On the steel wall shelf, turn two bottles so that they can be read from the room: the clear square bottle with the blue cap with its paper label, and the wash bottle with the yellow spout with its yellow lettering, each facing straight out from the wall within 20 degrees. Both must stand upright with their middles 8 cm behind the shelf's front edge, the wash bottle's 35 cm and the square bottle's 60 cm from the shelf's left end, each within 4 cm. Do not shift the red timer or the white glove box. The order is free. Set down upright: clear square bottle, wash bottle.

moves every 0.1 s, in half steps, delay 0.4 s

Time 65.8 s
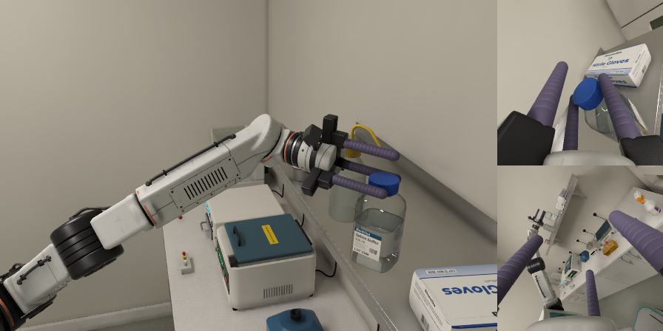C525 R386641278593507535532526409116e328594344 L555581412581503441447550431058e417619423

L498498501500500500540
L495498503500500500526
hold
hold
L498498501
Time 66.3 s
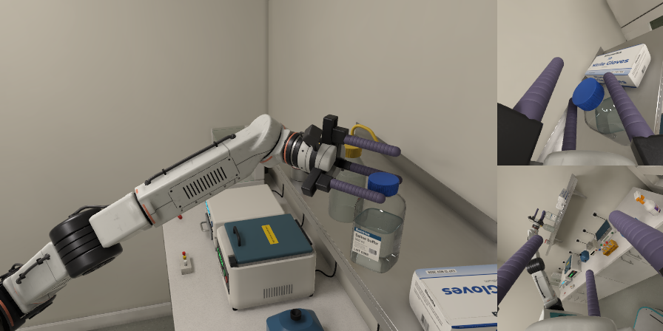C525 R386641278593507535532526409116e328594344 L555581412581503441448550431088e417618424

hold
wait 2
L499498504501490502500
L501498504503480503500e484500475
L501498502503472503500
L499498502503466505500
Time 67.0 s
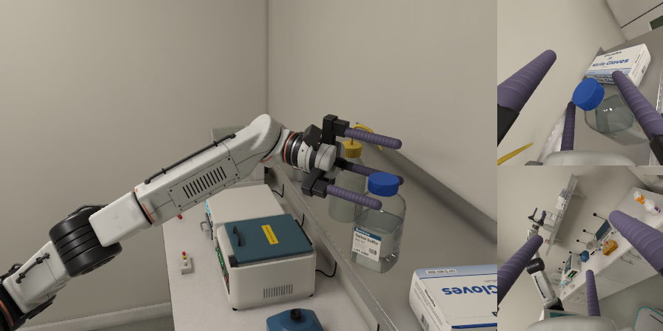C525 R386641278593507535532526409116e328594344 L555581412581503441447550431100e417618424

L501500504502464507500
L503498505501462504500
L504498509501462504500
L504500509500464506500e512538474
L501500511500464506500e520538483
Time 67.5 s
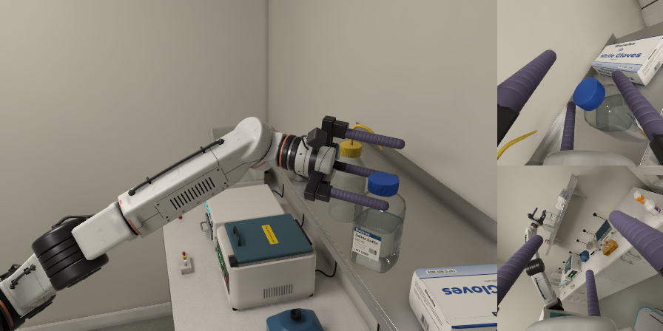C525 R386641278593507535532526409116e329594344 L556582413592508461462550422100e413619416

L501500511501464504500
L499498510501468502500
L497500510499474502500
L498500508499484502500
hold
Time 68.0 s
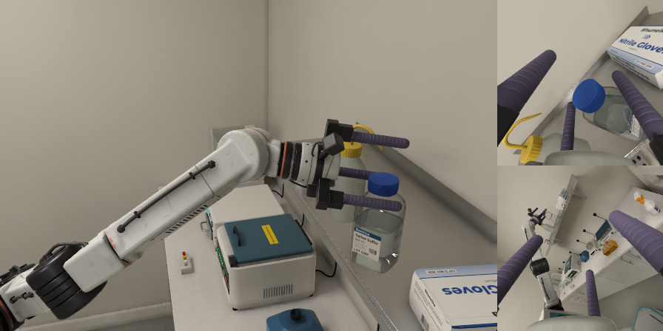C525 R386641278593507535532526409116e328594344 L558582415599514494488549414100e413627408

hold
hold
hold
hold
L498500501
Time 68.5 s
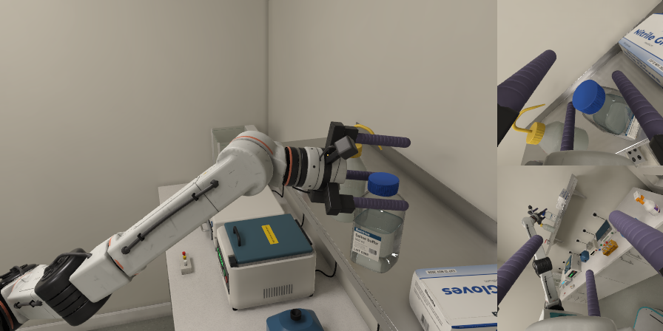C525 R386641278593507535532526409116e328594344 L558582416598516511502550413100e416630408

L499500502
hold
hold
hold
L497498503500502500460
L497500503500502500460
